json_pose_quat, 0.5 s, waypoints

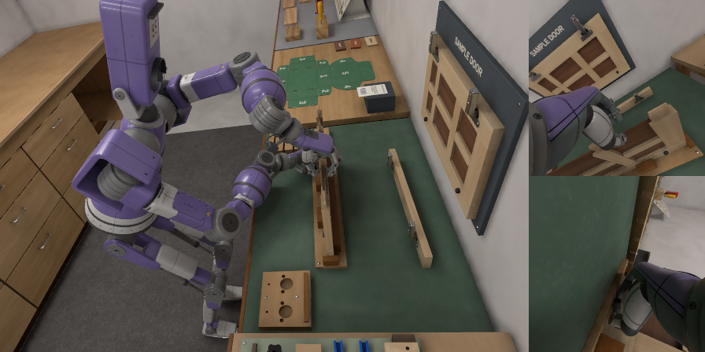R 561 158 17, 87 -25 -43, 25 97 -5, 3, tips 18 33 106, 18 58 108, 6 44 69, -10 40 61. L 574 -121 264, 4 0 -100, -100 -6 -4, 22, tips 15 -28 124, 24 -65 125, 7 -65 125, -10 -40 66. Base. Camera 592 -816 908, -18 72 -67, 98 7 -19
{"right": {"position": [0.561, 0.158, 0.017], "rotation": [0.528, 0.094, 0.839, -0.091], "gripper": 0.003, "thumb": [0.018, 0.033, 0.106], "index": [0.018, 0.058, 0.108], "middle": [0.006, 0.044, 0.069], "ring": [-0.010, 0.040, 0.061]}, "left": {"position": [0.574, -0.121, 0.264], "rotation": [0.015, -0.728, 0.686, -0.016], "gripper": 0.022, "thumb": [0.015, -0.028, 0.124], "index": [0.024, -0.065, 0.125], "middle": [0.007, -0.065, 0.125], "ring": [-0.010, -0.040, 0.066]}, "base": [0.000, 0.000, 0.000]}

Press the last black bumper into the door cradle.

{"right": {"position": [0.559, 0.158, 0.020], "gripper": 0.000, "thumb": [0.018, 0.035, 0.105], "index": [0.018, 0.056, 0.107], "middle": [0.006, 0.044, 0.067], "ring": [-0.010, 0.041, 0.060]}}
